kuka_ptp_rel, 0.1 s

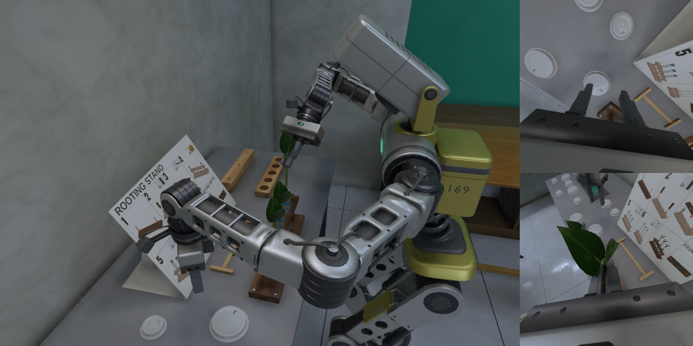R joints 107 32 -85 126 -97 51 34, 352 72 270, 28 70 -66, 94 -35 4, 5. L joints 95 64 -87 82 -89 98 -132, 474 410 155, 0 0 -100, 49 -87 0, 48. Torso joints 354. Base. Camera 171 854 722, 27 -81 -52, -96 -29 -4

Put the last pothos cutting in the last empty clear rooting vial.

R: PTP_REL {A1 -1.85, A2 -0.08, A3 -1.34, A4 0.84, A5 -3.51, A6 -0.68, A7 1.32}
R: GRIP(6.4)
